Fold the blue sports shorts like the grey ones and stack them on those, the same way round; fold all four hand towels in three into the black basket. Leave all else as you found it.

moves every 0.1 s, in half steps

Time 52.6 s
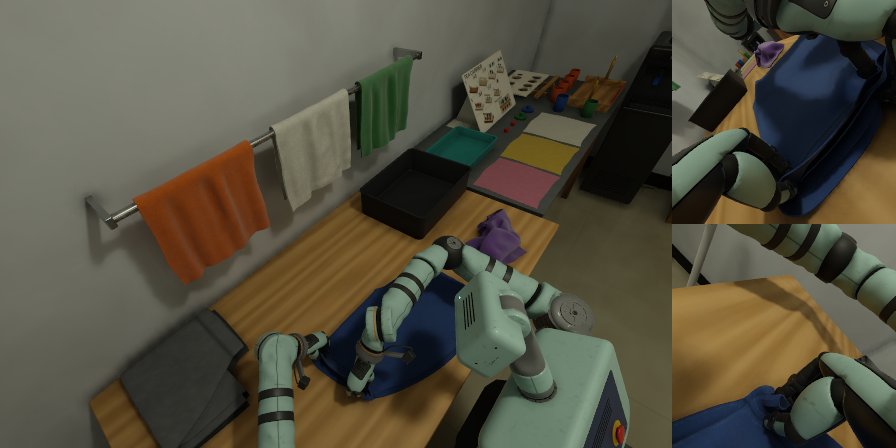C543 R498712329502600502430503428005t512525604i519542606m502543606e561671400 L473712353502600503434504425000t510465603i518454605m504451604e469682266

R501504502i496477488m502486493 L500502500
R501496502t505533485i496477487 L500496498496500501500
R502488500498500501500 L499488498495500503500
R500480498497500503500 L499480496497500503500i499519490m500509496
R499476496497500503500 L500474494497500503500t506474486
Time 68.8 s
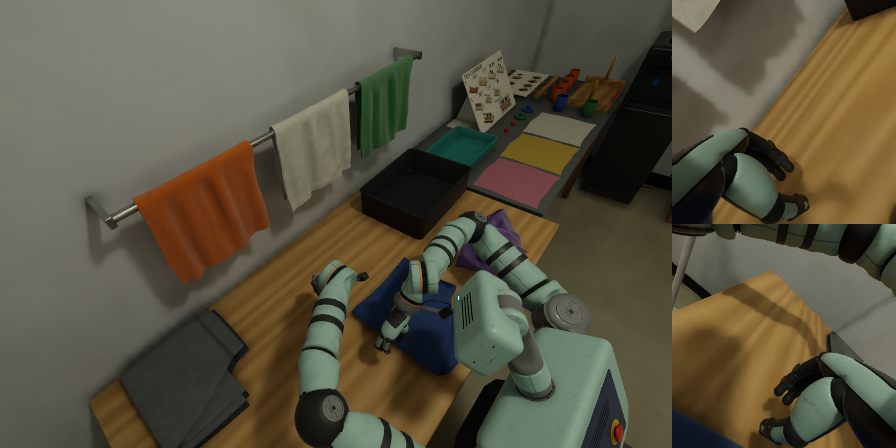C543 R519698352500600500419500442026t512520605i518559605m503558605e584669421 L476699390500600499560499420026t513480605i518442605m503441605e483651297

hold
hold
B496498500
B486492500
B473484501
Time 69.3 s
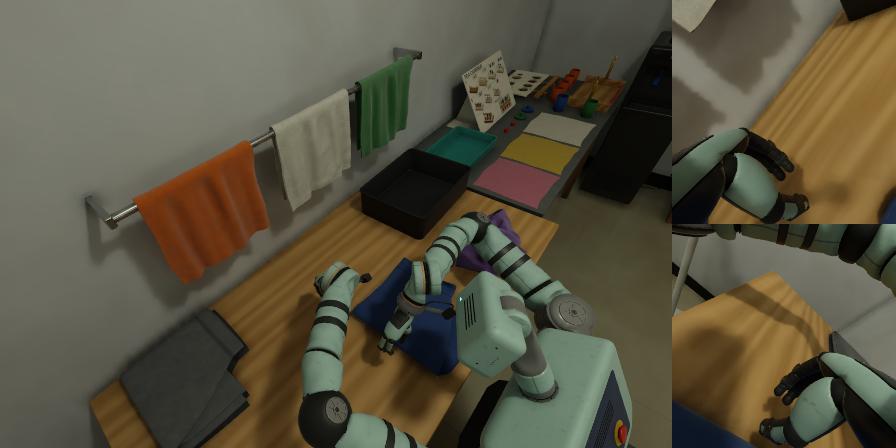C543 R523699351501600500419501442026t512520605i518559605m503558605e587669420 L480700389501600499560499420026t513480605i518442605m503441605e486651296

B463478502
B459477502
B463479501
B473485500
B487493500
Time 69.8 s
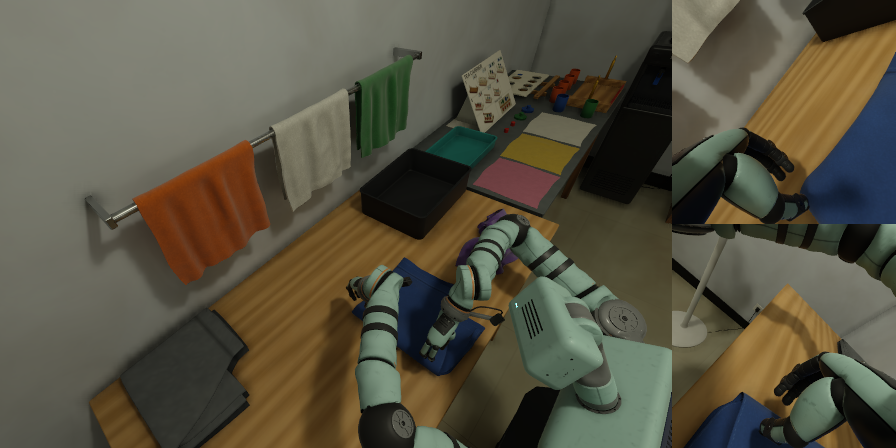C543 R545698346500600500419500441026t512520605i518559605m503558605e607669415 L502698384500600499561500421026t513480605i518442605m503441605e508651291

hold
hold
hold
hold
hold
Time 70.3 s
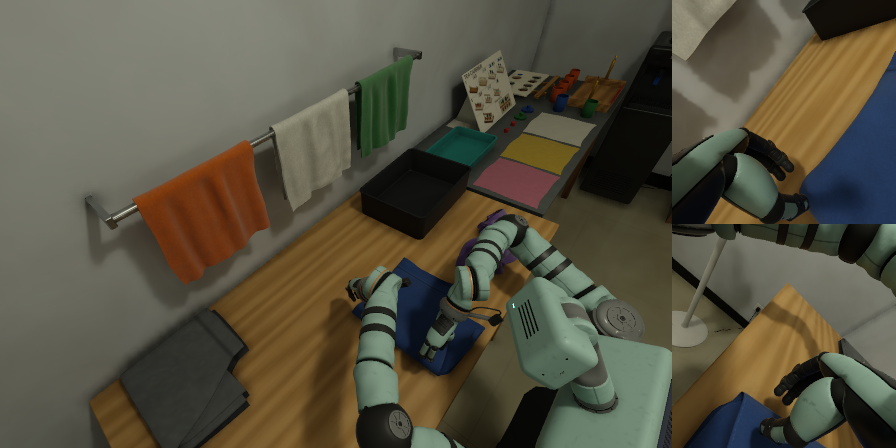C543 R544698345500600500419500441026t512520605i518559605m503558605e608669415 L501698384500600500561500421026t513480605i518442605m503441605e508651290

hold
hold
hold
hold
R502502500t500498500i500502500m500502500 L502502499t500502500i500498500m500499500
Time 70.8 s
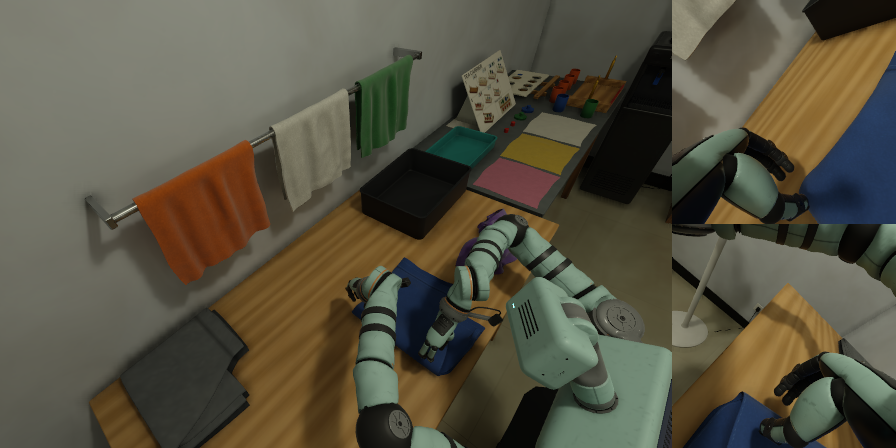C543 R544698346500600500419500441026t512520605i518559605m503558605e608669415 L501699384500600499561499421026t513480605i518442605m503441605e508651290

R498510501500498498500t500493500i500507500m500508500 L502510500499498498500t500507500i500492500m500493500
R495514503503496497500t500487500i500512500m500513500 L499514504497498497500t500510500i500490500m500490500
R497514503503496497500t500488500i500512500m500512500 L499512504497498497500t500509500i500492500
R497514503503494497500 L503512503497498497500
R498514501503494495500 L504514501497496497500
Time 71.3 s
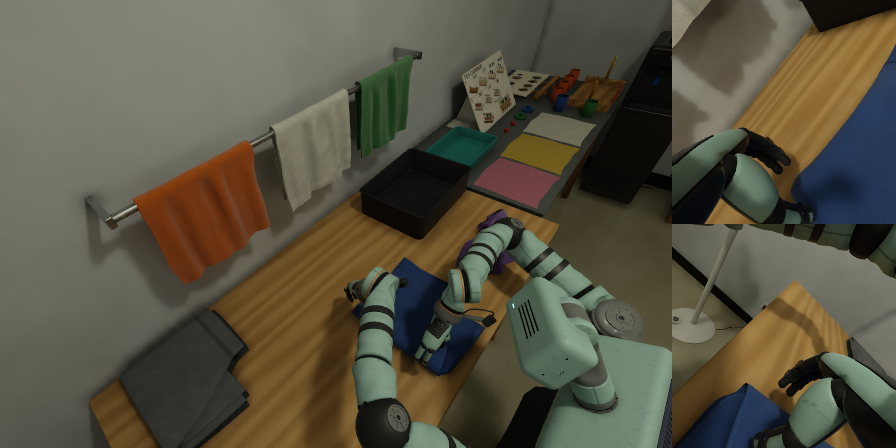C543 R543703347503600502422504438053t512507605i518572605m503572605e607672415 L501703385503600496562495422047t513490605i518431605m503431605e508653293

R498516501503496495500 L502516500497496497500
R500516500503496497500 L500516500496498499500
R500516498 L502516500
R502518499 L502516499500500500500
R502518499 L502516499
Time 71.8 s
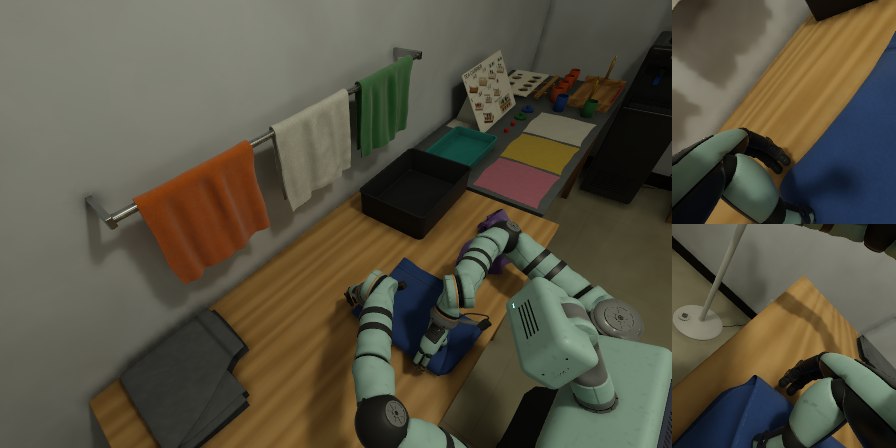C543 R543709347506600504423507436054t512506605i518573605m503573605e605675414 L501709385504600495563493423047t513491605i518431605m503431605e508655294

R502516499 L502516499
R502516500 L502516499
R502514500 L502514499
R500510498 L502510499
R500508498 L500508498
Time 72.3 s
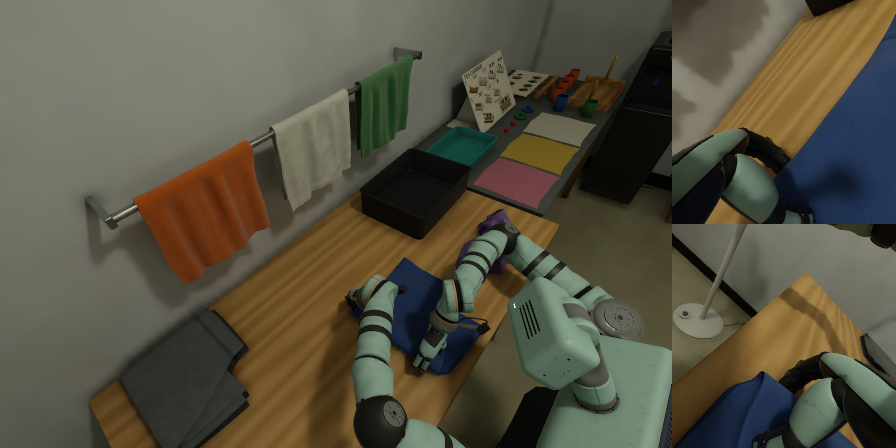C543 R543712347506600504423507436054t511506604i518573605m503573605e605677415 L501712385504600495563493423047t512491604i518431605m503431605e507657295

Rt501499500 L500508500
Lt501500500
R501506502500500502500t502500500
hold
Rt503500500
Rt502503500i500497500m500497500 Lt501497501i500503500m500503500
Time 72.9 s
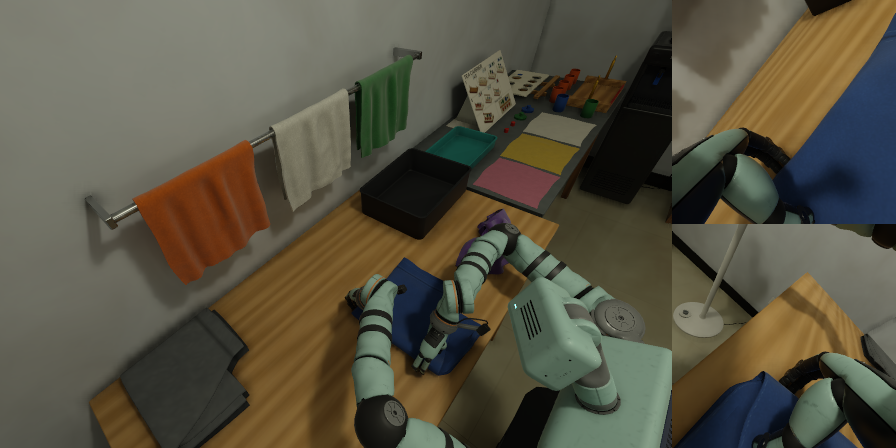C543 R543712347506600505423508436055t512506604i518573605m503573605e605677415 L501712385505600494563492423048t512491604i518431605m503431605e507657295

R501506502t501506500i500495500m500495500 L500506498t501494501i500505500m500505500
R503506503 L503506497t501495500i500505500m500505500
R505506505t501506500i500495500m500495500 L503506495t501495500i500505500m500505500
R505506505t501506501i500495500m500495500 Lt501496500i500505500m500505500
R505506503t501505501i500495500m500495500 L501506496t501496500i500506500m500506500
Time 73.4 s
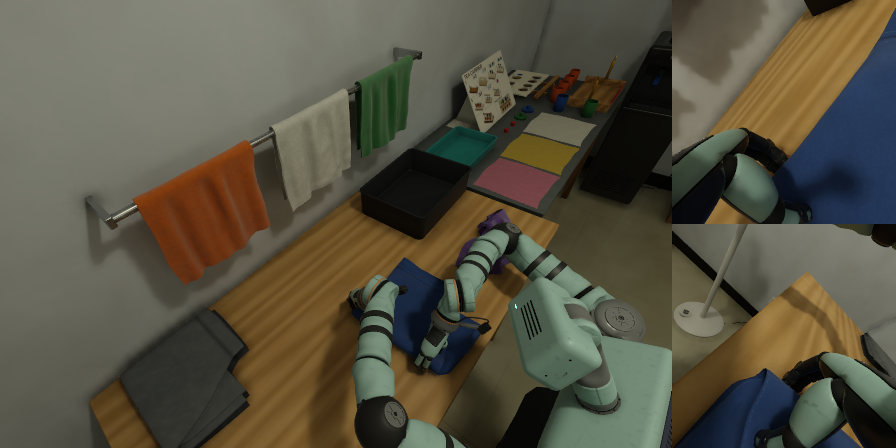C543 R543712348506600505423508437043t512510604i518566605m503566605e606677415 L502712384505600494563492423036t511487604i518439605m503438606e507657295

R505506503t501505501i500495500m500495500 Lt501496500i500506500m500506500
R505506503i500495500m500495500 L501506496t501495500i500506500m500506500
R505506503t501504500i500495500m500495500 L503506495i500506500m500506500
R505508505t501504500i500495500m500495500 Lt501495500i500506499m500506499
R505508505t501504500i500495500m500495500 L503506497t501495500i500506499m500507499
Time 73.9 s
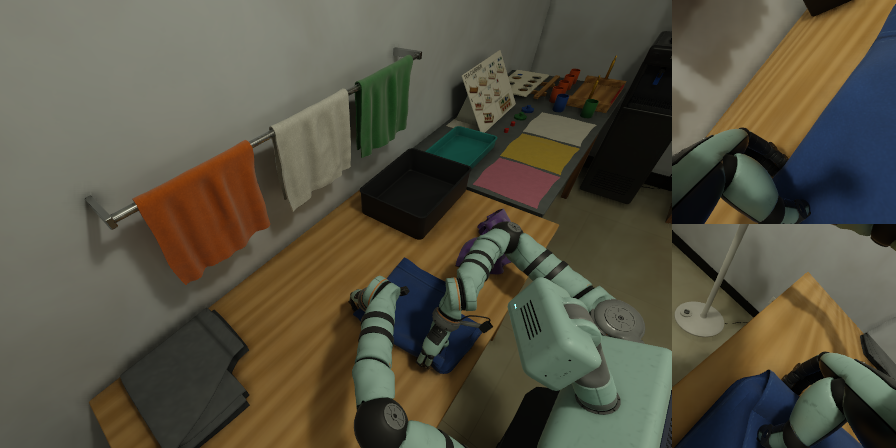C543 R544712348506600505423508436033t512515604i518560605m503561606e607677416 L503712384505600494563493423025t512484604i518448605m503445606e507656294

R505506503t501504500i500495500m500494500 L503508497i500506500m500507499
R505508503t501504501i500494500m500494500 L501508496t501495500
R505508505i500494500m500494500 L503508495t501499500i500505500m501502499
R507508506t501504500i500493499m501493499 L503508495i500507499
Rt501505500i500493499m501492499 L503508495i500507499
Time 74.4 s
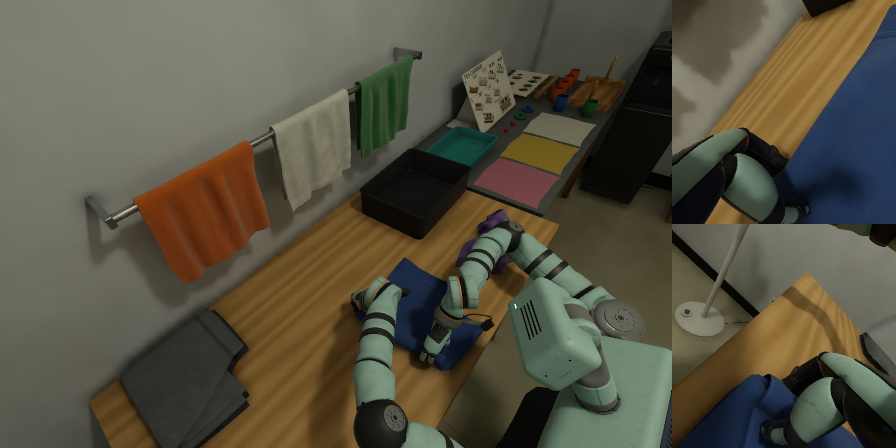C543 R546712349505600505423507436022t512520604i518553606m503556606e608677417 L503712383505600494563493423021t512484604i518453606m504447606e507656293

R505508503t501504500i500493500m500493499 Li500507499
Rt501504500m500493499 Li499507499m500501500
Rt501504500i500494500m500493499 Lt501491499i499506498m500503499
Rt501500500i500492499m500493499 Lt502479496i498513494m500507498
R501510502i500491499m500498499 Lt504468490i498519490m500511496
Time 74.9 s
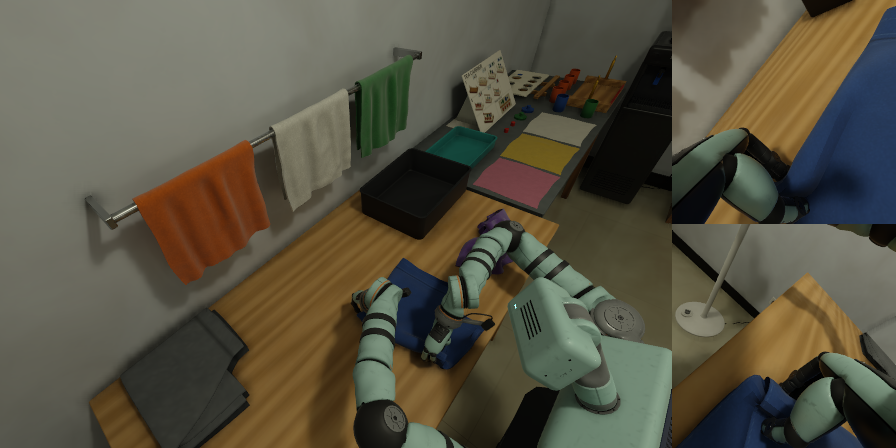C543 R546712349505600505423507436015t511521604i518547607m503550606e608677417 L503712383505600494563493423012t512481604i517462604m504451604e507656293

Ri500491498 Lt504467488i498519489m500511495
Rt502507499i499493497m500495498 Lt504468488m500508497
Rt503519495i498487494m500491497
Rt504530490i497481490m501488495 L498508500i498517490m500506498
Rt505533487i497479489m501488494 Lt504468488i498518490
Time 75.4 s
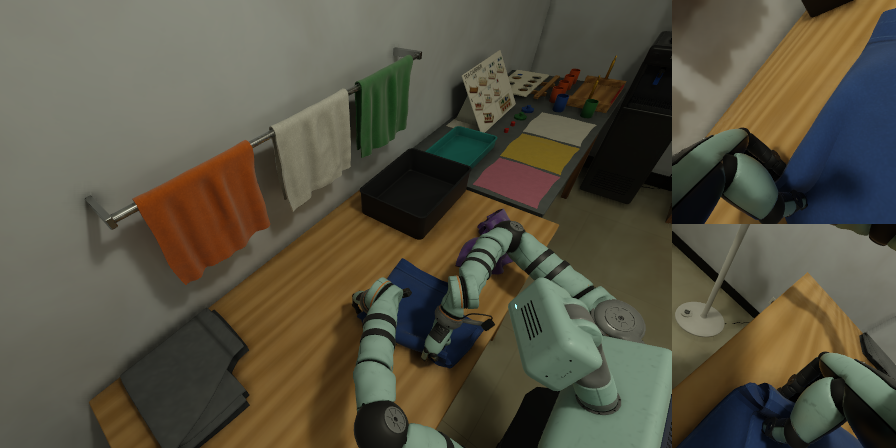C543 R546712349505600505423507436010t511522604i518543606m504547605e608677417 L504712382505600494563493423006t513478604i517462604m503457603e507656293

Lt503468487m501507497
Lt503468487i497519489m501507497
Rm500488495 Lt504467487m501508497
R501506502t505531487i497478488 L498508500
R503498503m500487494 L500500500501500502500t504466486m500508496
R505486503498500501500i497477488 L503488503503500503500m500508496
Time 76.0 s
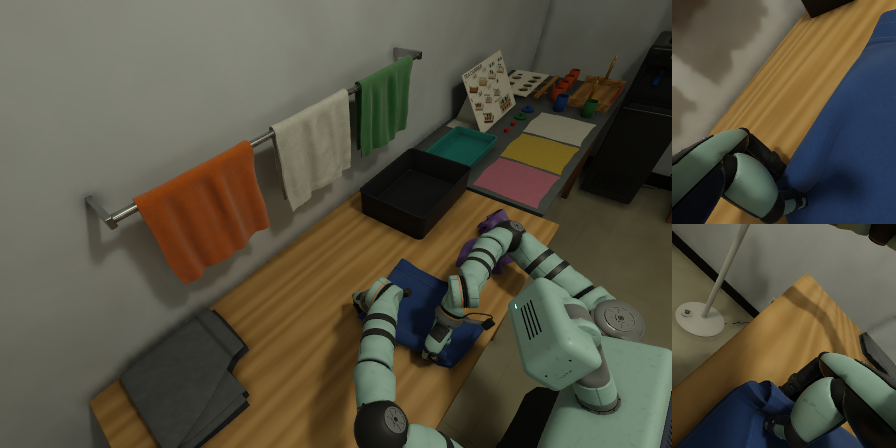C543 R546712350505600505423507436008t511524604i518543606m503546606e609677417 L504712382504600495563493423005t513478604i518462604m504458604e507656293

R507468504497502503500t505531487 L507470504507502506500t503466486
R511452505497502505500t505532487 L511452505509504506500
R514442508497502505500i497476487m503488494 L515440506512506509500m499507497e512476495
R516440510495504505500 L516438508514508510500t503466485e510480494
R517440515495504505500t506533486m504487494 L516440510514510510500
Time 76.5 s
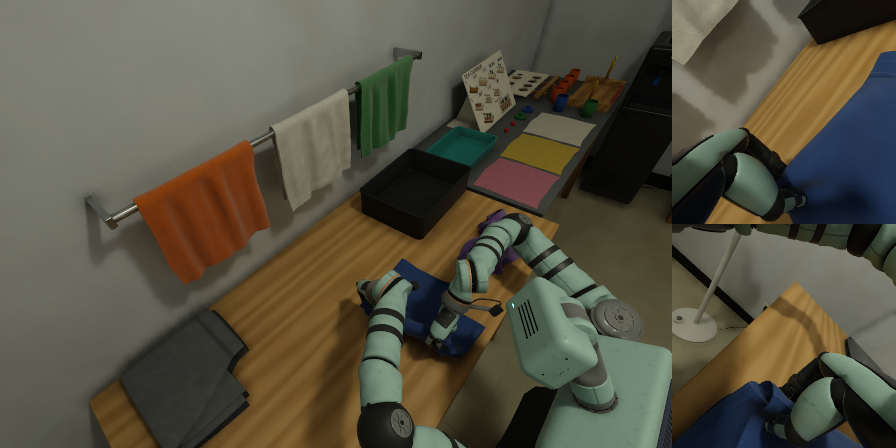C543 R548699352501600501421502438007t510524604i518543606m500545606e614671419 L506699385497600504560504420003t514476605i518462604m506461603e509650290

R516442517497504503500 L515442514514510510500
R516440517497504503500 L514442516514510510500
R516440517497504505500m504487493 L515440514516510510500
R512440511497502505500t506534486 L512440509516510510500
R508440508497502503500 L508442508514510510500e492510498
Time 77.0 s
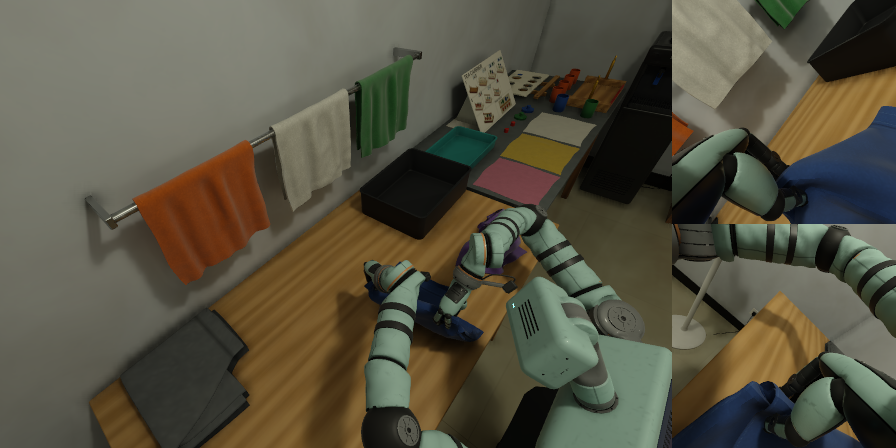C543 R552685357497600498419497441007t510524604i518543606m500545606e621665420 L510685389490598516552519417002t514476605i518462604m506461603e511647288

R503440505497504503500 L502440507516512508500
R497438505497506505500t506534485m504486493 L499438506517512506500
R492436506497506505500 L494438507517512506500
R490434508497504505500t507534485 L491436510516512508500
R487436509497504505500i496476487m503485492 L486438513518512509500
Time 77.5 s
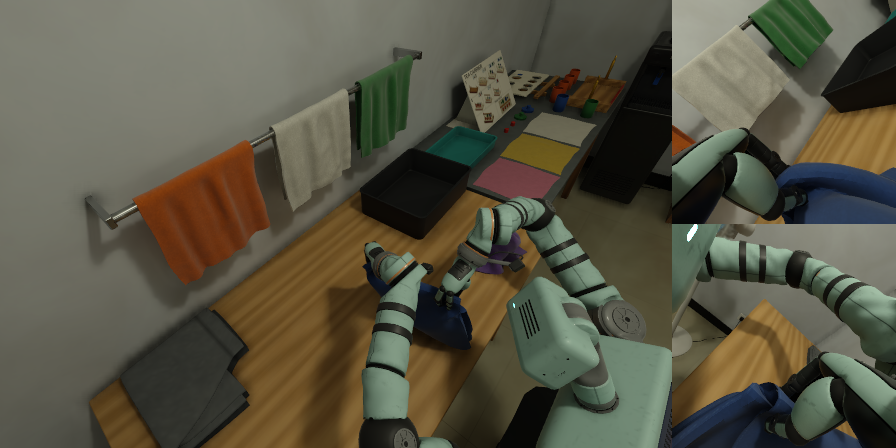C543 R551668359493600495417492444007t509524604i518543606m501546607e622658417 L510668392485594532541535416002t515476605i518461604m506461604e509647286

R485438511497504505500 L484440514518512509500
R482444514499506506500 L481446516517512506500
R481450516499506506500m501484491 L479452517517512506500
R475456516497506505500 L474458520517512506500
R468462519497506505500 L467464525517512506500
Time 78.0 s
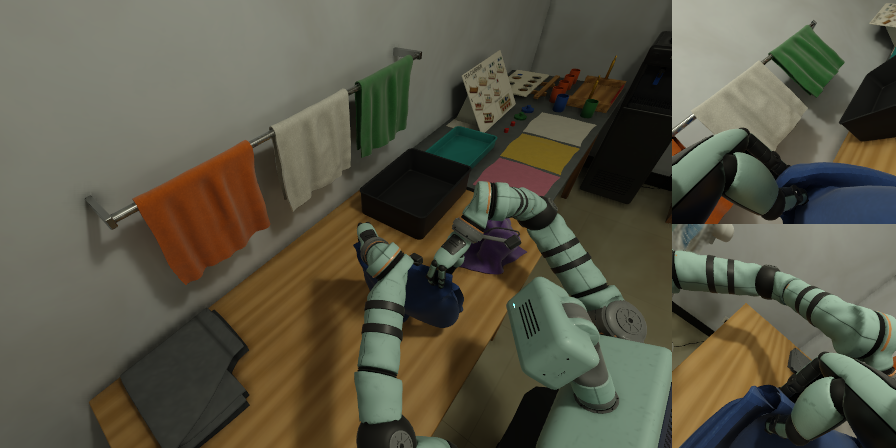C543 R544652364488599492415486449007t509525604i519542605m503546608e619653413 L504652397484586549527551418002t515476605i518461604m506461604e508649287

R462468521499508504500 L460470529517510506500
R460474521499508504500 L460474529515508504500
R467480516 L467482523512508503500
R479486511501504502500 L475490516509506504500
R491492504 L485494509
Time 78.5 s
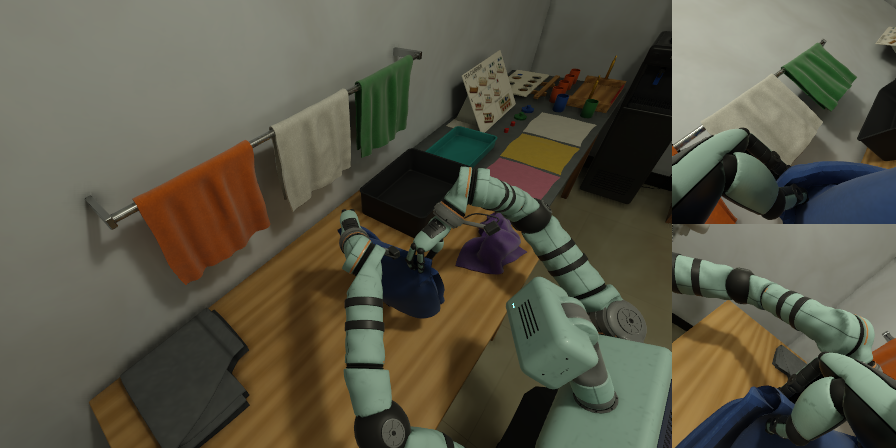C543 R535646370486599492413484454007t508525604i519542605m503546608e613651408 L495646404486580559519560422002t516475605i518461604m506461604e508654292

Lm498507496
R503496497500500502500
hold
L498502501t501467485
hold
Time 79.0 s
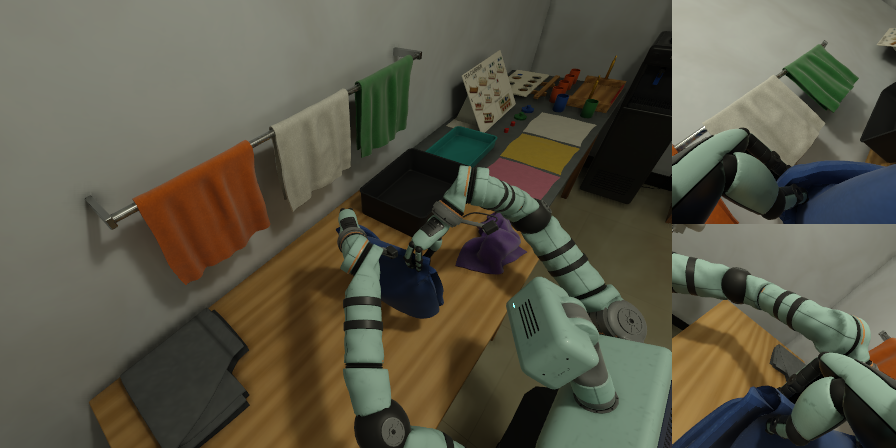C543 R534646370485599492413483454007t508525604i519541605m503546608e613651408 L495646405486579559519561423001t516475605i518461604m505461604e508654292

hold
hold
hold
hold
hold
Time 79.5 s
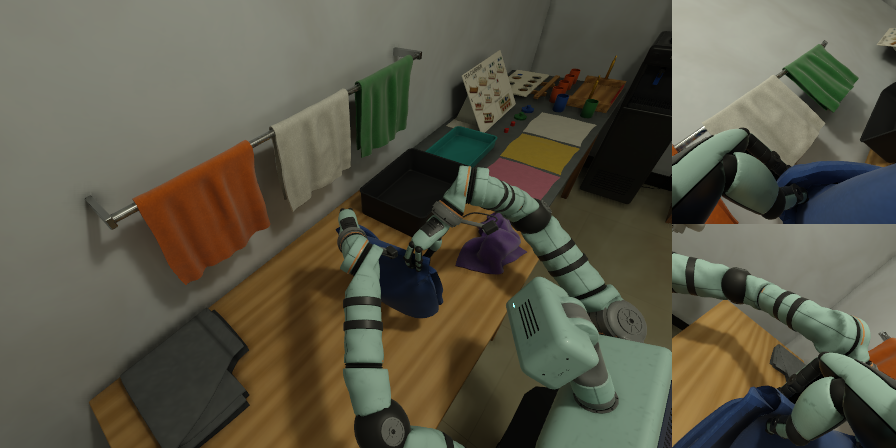C543 R534646370485598492413483455007t508525604i519541605m503546608e613651408 L495646405486579559519561423001t516475605i518461604m505461604e508654292

hold
hold
hold
hold
hold
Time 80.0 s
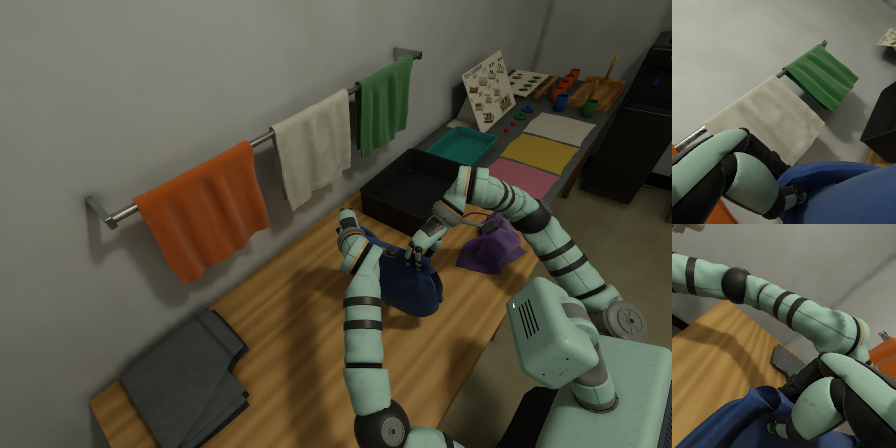C543 R534646370485598492413483455007t508525604i519541605m503546608e613651408 L495646405486579559519561423001t516475605i518461604m505461604e508654292

hold
hold
hold
hold
hold
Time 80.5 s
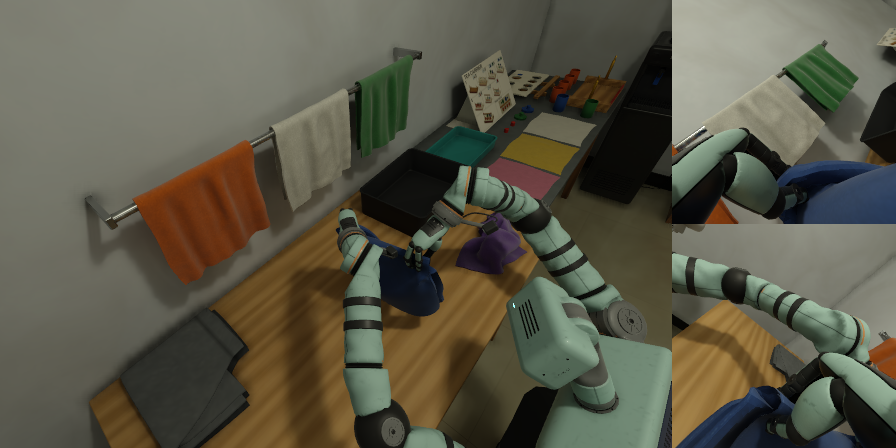C543 R534646370485598492413483455007t508525604i519541605m503546608e613651408 L495646405486579559519561423001t516475605i518461604m505461604e508654292

hold
hold
hold
hold
hold
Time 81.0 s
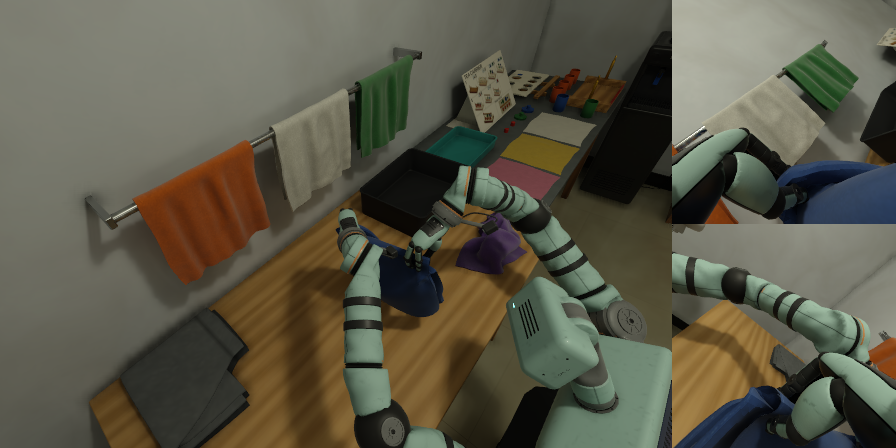C543 R534646370485598492413483455007t508525604i519541605m503546608e613651408 L495646405486579559519561423001t516475605i518461604m505461604e508654292

hold
hold
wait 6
B501501500
B504506501
B509515502
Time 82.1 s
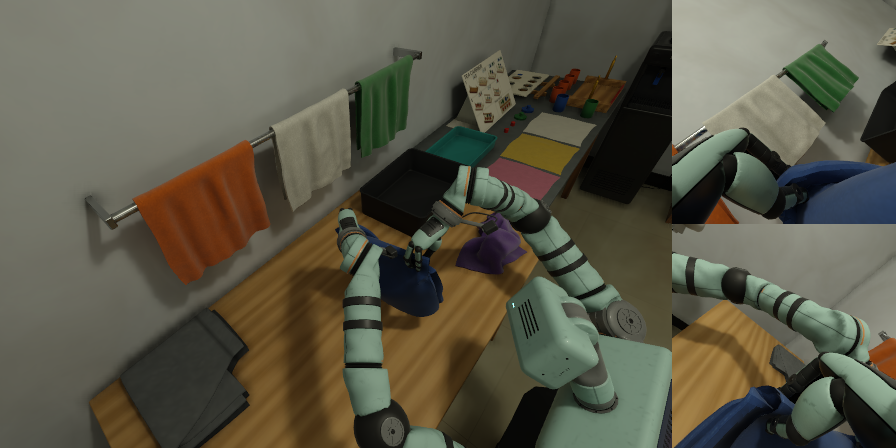C543 R533646370484598492413482454007t508525604i519541605m503546608e612651408 L494645404485579559518561423001t516475605i518461604m505461604e506654292

B514525503
B519533504
B524540505
B528547506
B530551507
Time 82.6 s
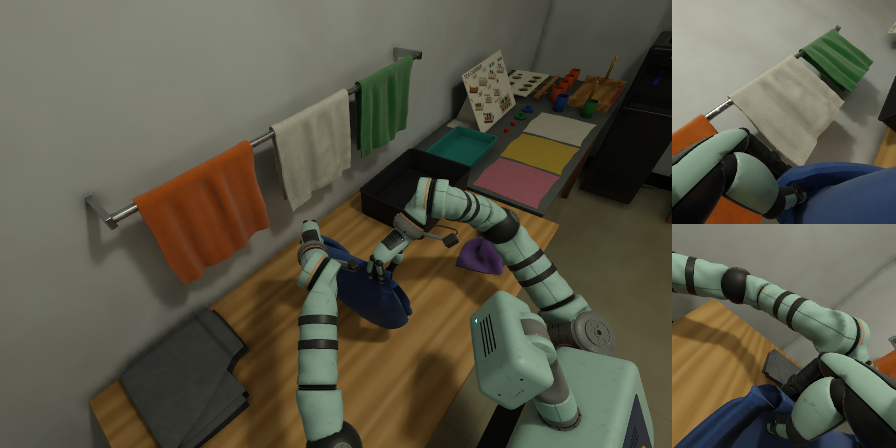C543 R510646361485598491413483453007t508525604i519541605m503546608e588651401 L470646395484579559520561423001t517475605i518461604m505461604e484654283

B532554507
R504496493 B533556507
B533556507
B532554507
B529550507
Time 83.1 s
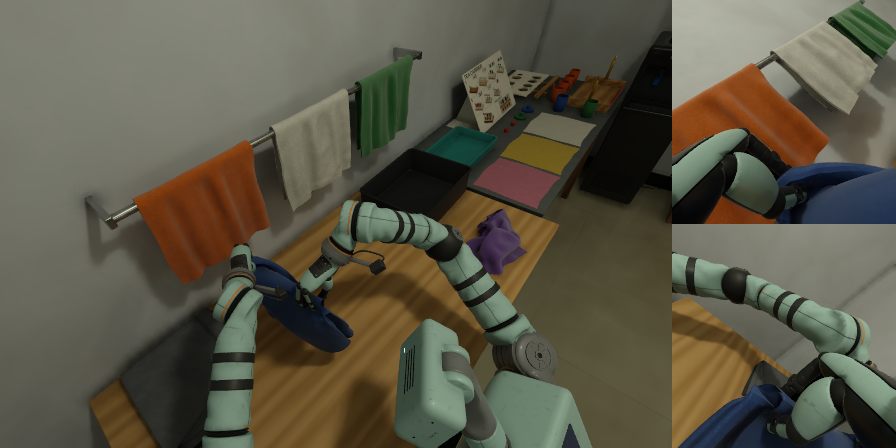C543 R473646347485599491415483451007t508525604i519541605m503546608e551651389 L433646379483579559522561424001t517475605i518461604m505461604e451654268

B526545506
B523538505
B518531504
B513522503
B507512501
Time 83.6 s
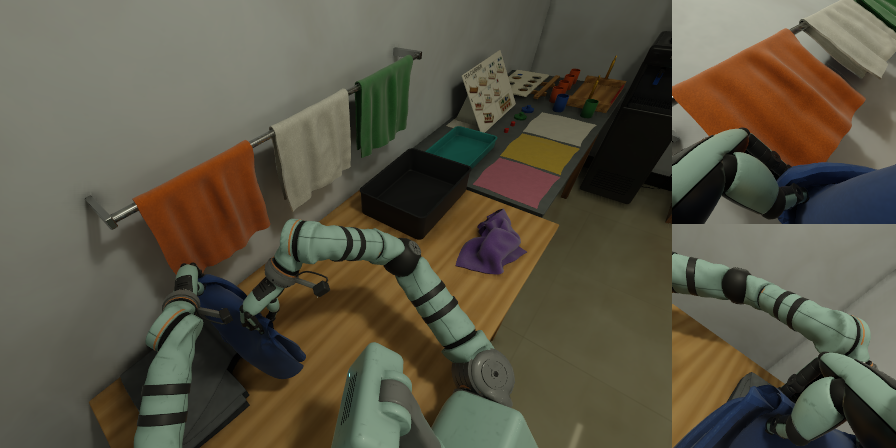C543 R450646336486599491416483449007t508525604i519541605m503546608e528651380 L409646368482579558524561424001t517475605i518461604m505461604e429654258

hold
hold
hold
hold
hold
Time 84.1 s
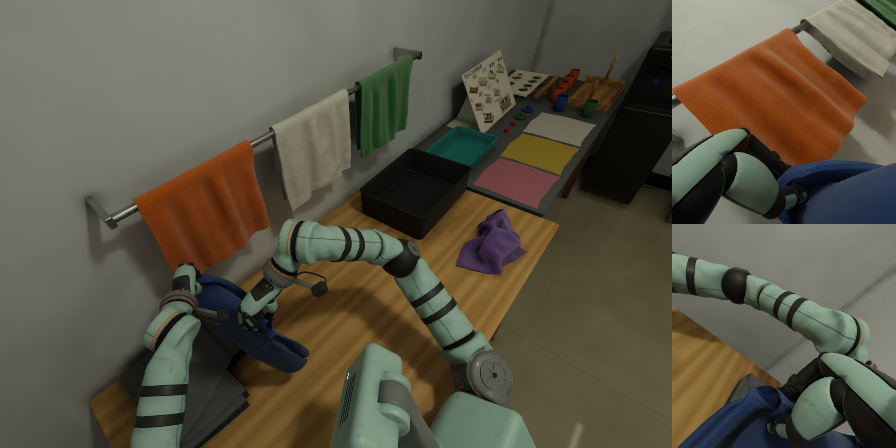C543 R451646336485598491416483449007t508525604i519541605m503546608e527651380 L409645368482579558523561424001t517475605i518461604m505461604e428654257

hold
hold
R504496499 L505496497
L502498499500500500500
L500498500
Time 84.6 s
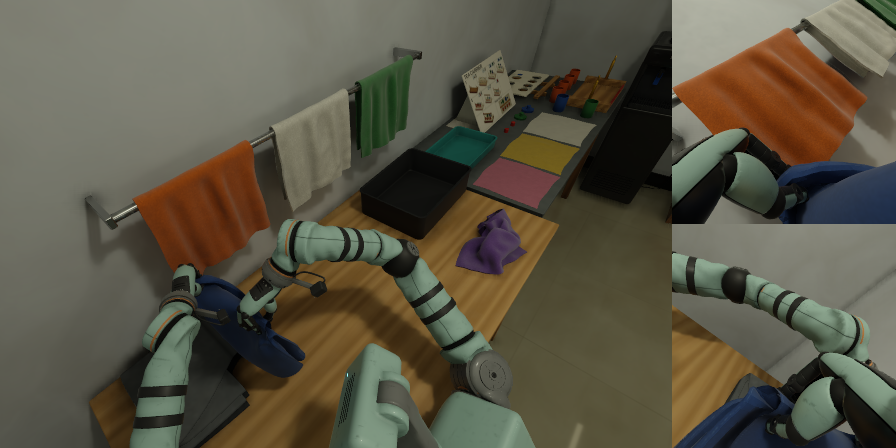C543 R450646337485598491416483449007t508525604i519541605m503546607e527651380 L409646368482579558523561424001t517475605i518461604m505461604e428654257

hold
hold
hold
hold
hold
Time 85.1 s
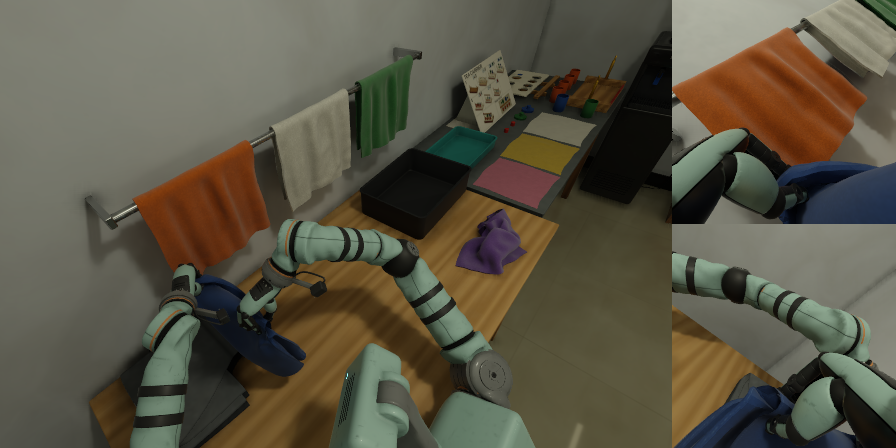C543 R450646337485598491416483449007t508525604i519541605m503546607e527651380 L409646368482579558523561424001t517475605i518461604m505461604e429654257

hold
hold
hold
hold
hold
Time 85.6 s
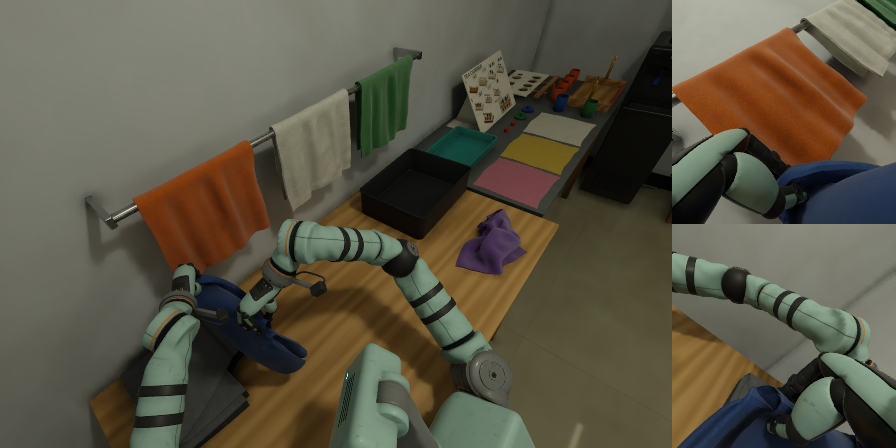C543 R450646337485598491416483449007t508525604i519541605m503546607e527651380 L409646368482579558523561424001t517475605i518461604m505461604e429654257

hold
hold
hold
hold
hold
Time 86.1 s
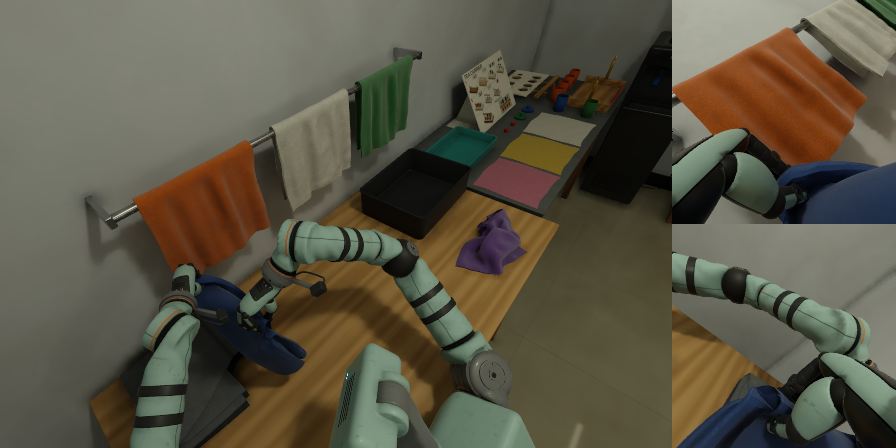C543 R450646337485598491416483449007t508525604i519541605m503546607e527651380 L409646368482579558523561424001t517475605i518461604m505461604e429654257

hold
hold
R493500504 L490502508
R480500513 L478502515
R465498522 L463502524502500500500
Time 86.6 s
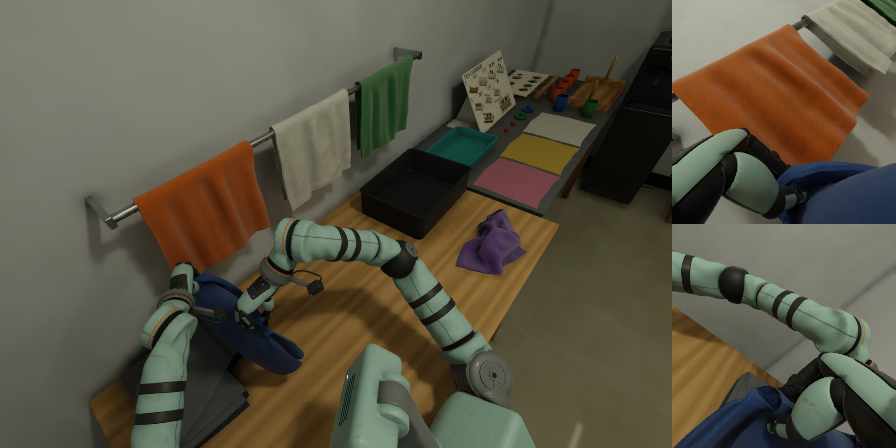C543 R448646338485599491416483449007t508525604i519541605m503546607e525651379 L407646370482579558523561424001t517475605i518461604m505461604e429655260

R457496524 L456498528504500501500
R453496523 L452496527503498503500
R454494519 L451496522503498503500
R458496512 L455498515505498503500
R462498505 L461500508
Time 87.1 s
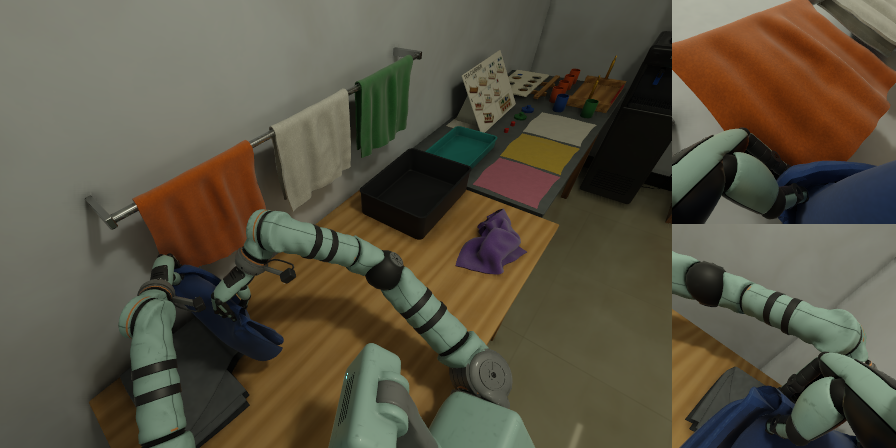C543 R435646345486599490416483449007t508525604i519541605m503546607e516651371 L393646377481578560523563426001t517475605i518461604m505461604e433658273

R468502498501500502500 L465504499
R471508491499500504500 L471510493502496500500
R473522483499500504500 L472526487500496500500
R473536477499500504500 L470540480498496500500
R473544475499500504500 L469544476498494500500
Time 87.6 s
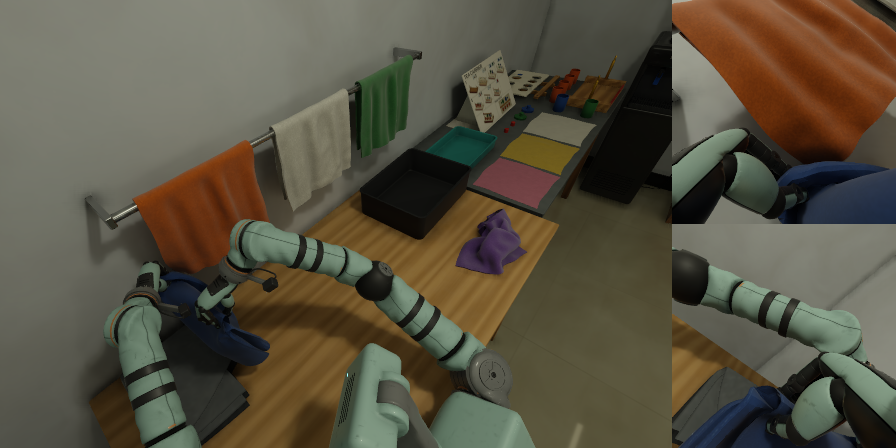C543 R425651343484598489416481449006t508525604i519541605m503546608e510654367 L384651375481579559525562426001t517475605i518461604m505461604e433662276

R476544471499500506500 L473544475496494501500
R479540470499500506500 L478542474496496501500
R481536470497500505500 L478538474496496499500
R481536468497500505500 L478538472495494497500e486516484
R481538470e488526497 L478540472495494497500
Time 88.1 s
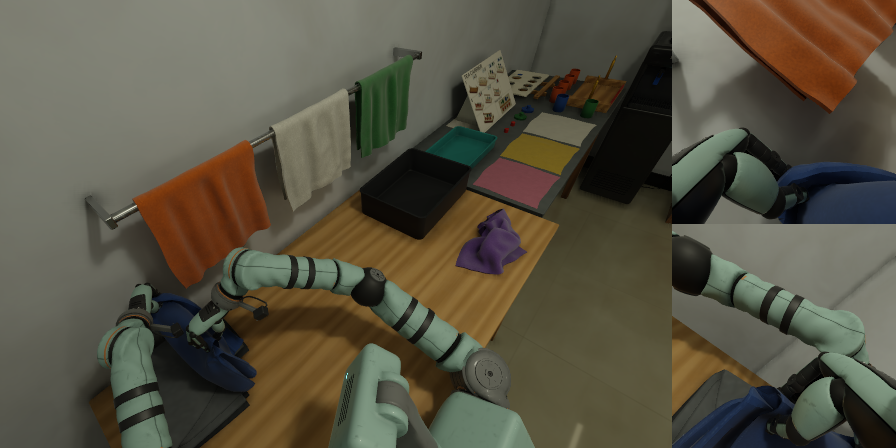C543 R418663336480597488417476450006t508525604i519541605m503546608e507662368 L376663368479582554530558424001t517475605i518461604m505461604e427667267

R479538470497500503500e489526495 L476538473494494499500
R479536468497500505500e485526494 L478536474494494499500
R481538468499500506500 L478538472494494499500
R481538470499500506500 L478538474494494499500
R479538470497500505500 L478536474494494499500
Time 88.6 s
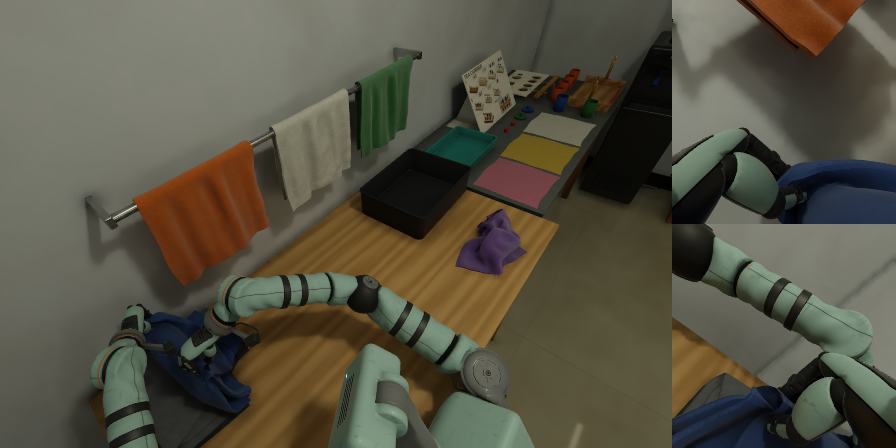C543 R412673330476596486417473451006t508525604i519541605m503546608e504667367 L370673362478585549535553423001t516475605i518461604m505461604e423670262

R479538470497500505500 L480538474494494499500
R481538470497500505500 L478538474495494497500
R481538470499500506500 L478536474493494496500
R480538472499502506500 L478536474491492496500
R481538470497502505500 L480536474491492496500
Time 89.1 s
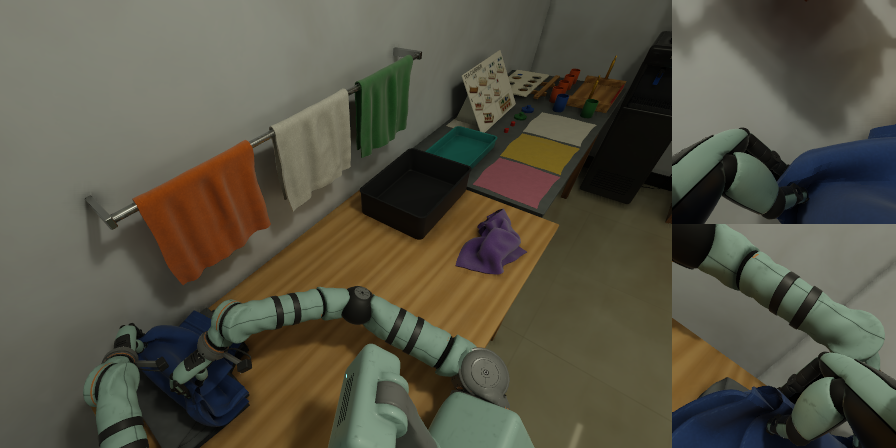C543 R404685321472595484418467453006t507525604i519541605m503546607e500674364 L362685354479589541542546422001t516475605i518461604m505461604e421674258

R481538470497500505500 L480536474491492496500
R479538470499500506500 L480536474491492496500
R478538472499500506500 L480536474493492496500
R480538472497500505500 L480536474493492496500
R482536473497502505500 L481534477491494496500
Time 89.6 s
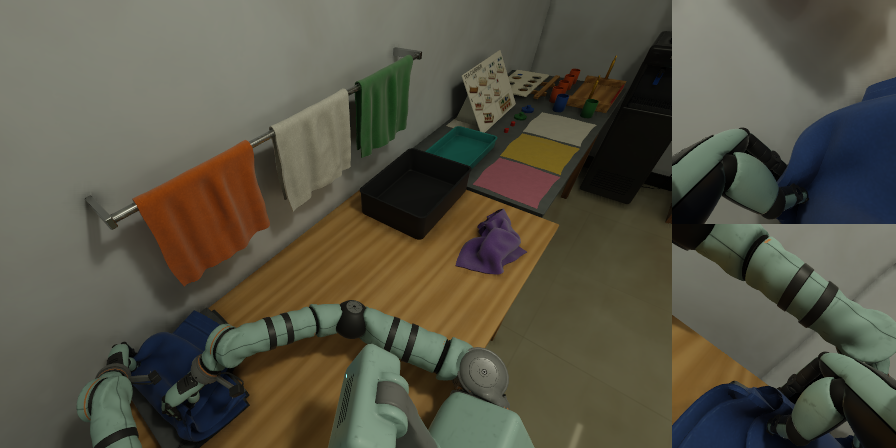C543 R397696314468593481419463454006t507525604i518541605m503546607e496681359 L355696346480593532550538422001t516475605i518461604m505461604e420677257

R484532475499502506500 L485530480491494496500
R488524481499500506500 L490522483494494499500
R493518486 L493514486496496499500
R500510492500500502500 L498506491
hold
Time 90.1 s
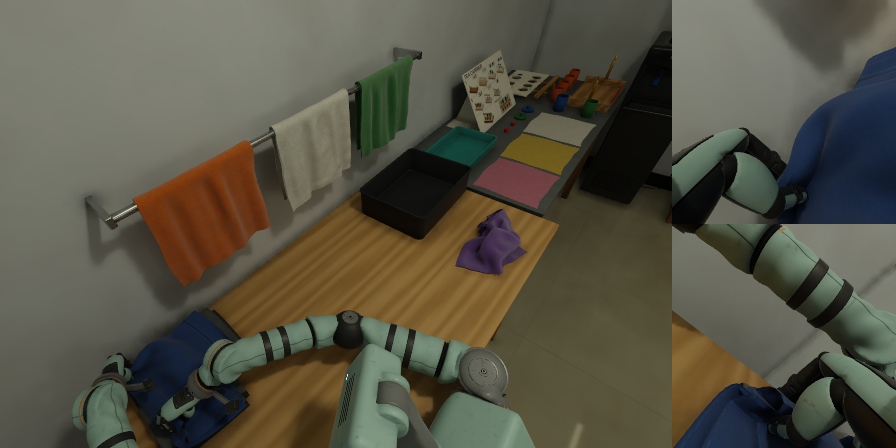C543 R393701310465591480420460455006t506525604i518541605m503546607e494685355 L351702343482595527554533422001t516475605i518461604m505461604e420679258

hold
R501504496
hold
hold
R501504496 L501500496
R500504494500500502500 L498502493500498500500
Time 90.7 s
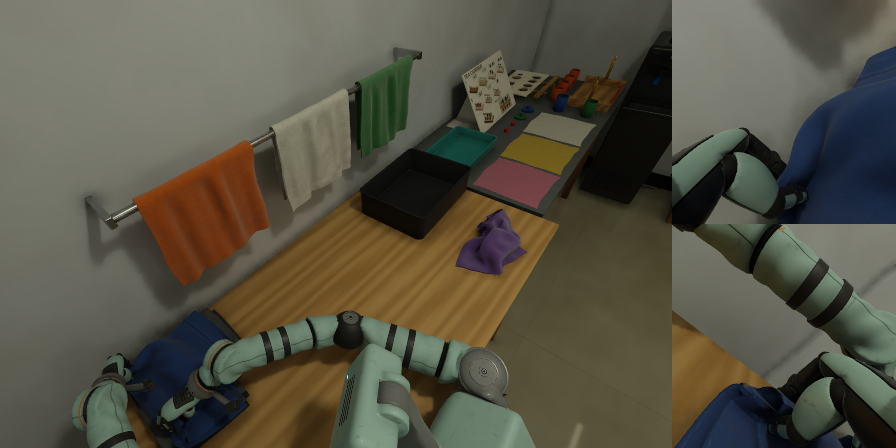C543 R393702310465591480420459455005t506525604i518541605m503546607e494685355 L351702342482595527554532422001t516475605i518461604m505461604e420679258

R498504491497500503500 L495502488498496500500
R499504489497500505500 L492502483498496500500
R499504489 L490502483498494500500
R497506489497498503500 L490504483
R497506489497498503500 L493504486500496500500
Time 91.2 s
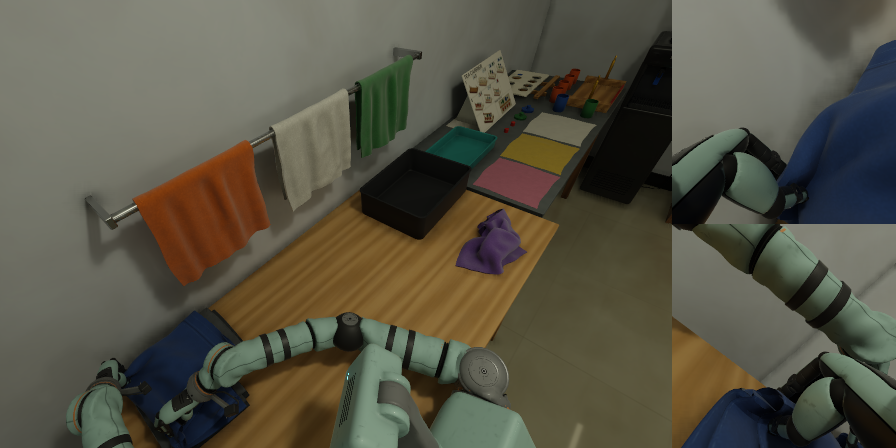C543 R392702308462590478422456456005t506525604i518540605m503546607e493686354 L349702339482595525557531424001t516474605i518461604m505461604e420679258

L495502488
R500506494500500502500 L498502491498498501500
hold
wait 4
Rt510533486i496479488 Lt500469486
R501504494t509524492i498488494m501492495 Lt499477491i498511494m499501498
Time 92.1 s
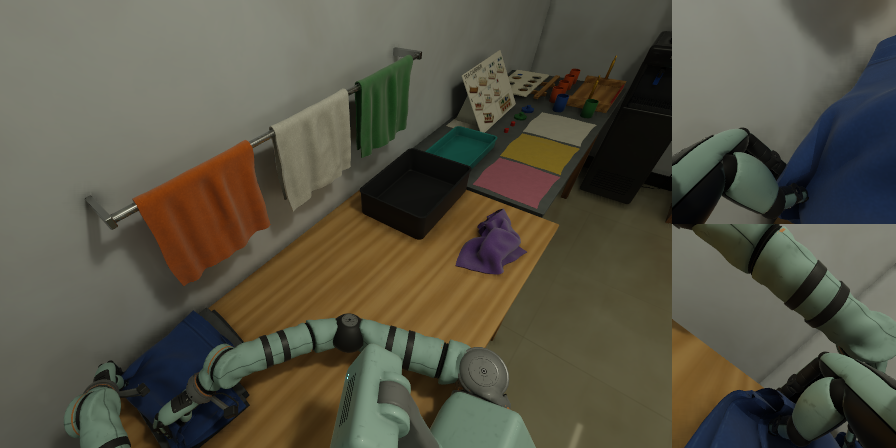C543 R391702308461589478422455456005t505525604i518540605m503546607e493687354 L348702338481595524558531425001t516474605i518461605m505461604e420679257

Rt508506499i499506500m500506499 Lt497495498i500493501m499489501
R501504496t507493501i500517501m500514498 Lt496508500i500481501m499479502
Rt508491501i500520500m500513498 Lt496510500i500479500m499481501
Rt508489501i500517499m500512498 L502498499t496511501i499481499m499484500
Rt508490500m500508498 Lt497510500i499492499m500494499
